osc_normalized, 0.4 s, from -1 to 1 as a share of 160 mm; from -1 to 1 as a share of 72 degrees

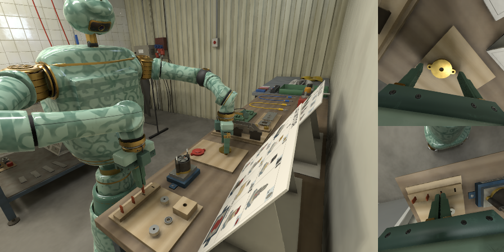R 414 -152 67, 0 0 -100, 1 100 0, 2. L 517 235 38, 0 0 -100, 51 -86 0, 85. Base. Camera 811 -443 433, -53 76 -38, 83 56 -5

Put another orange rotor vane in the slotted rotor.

[0.049, 0.254, 0.458, 0.000, 0.000, 0.000, 1.00, 0.000, 0.000, 0.000, 0.000, 0.000, 0.000, -0.54, 0.000, 0.000, 0.000]
